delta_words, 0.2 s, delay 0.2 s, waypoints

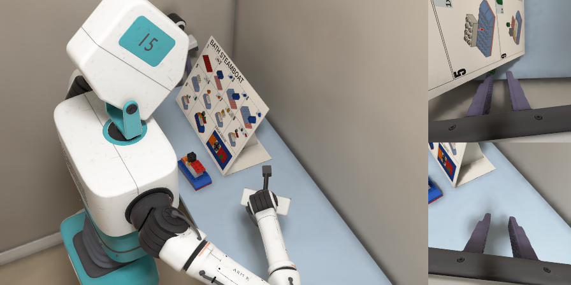R 192 1282 937, 18 76 62, 96 0 -27, 37. L -83 1350 1568, 11 99 10, -87 15 -47, 28. Base. Camera 1433, 2 74 67, 100 -2 0

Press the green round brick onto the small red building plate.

R right 0 L right 8 down 6 away 4 tipaway 0 B500500500
